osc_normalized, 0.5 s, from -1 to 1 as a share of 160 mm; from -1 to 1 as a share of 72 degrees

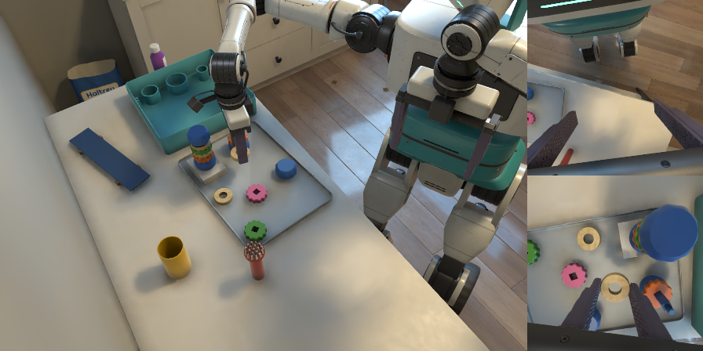R 342 -426 88, 0 0 -100, -61 -79 0, 47. L 305 16 294, 0 0 -100, 0 100 0, 128. Base. Camera 915 126 946, -49 -41 -77, -57 82 -7

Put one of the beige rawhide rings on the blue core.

[-0.301, -0.287, 0.323, -0.003, -0.001, 0.001, 0.42, 0.000, 0.000, 0.000, 0.000, 0.000, 0.000, -1.00, 0.000, 0.000, 0.000]
